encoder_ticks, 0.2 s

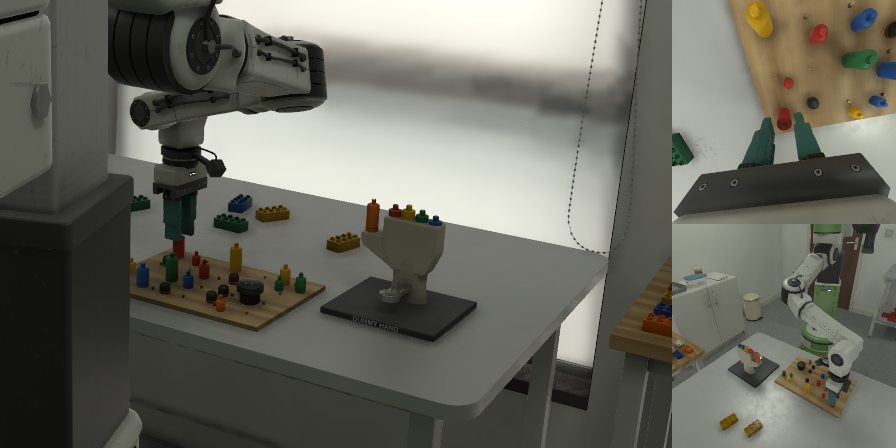R joints 20 78 -106 79 80 -73 -7, 915 142 60, 0 0 -100, -94 35 0, 29. Torso joints 418. Base. Camera -857 -366 651, 95 12 -29, 15 -99 6
2271,2932,842,2947,2963,1223,1968,29,418,0,0,2048

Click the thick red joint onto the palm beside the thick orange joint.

2265,2917,838,2931,2952,1233,1962,30,418,0,0,2048
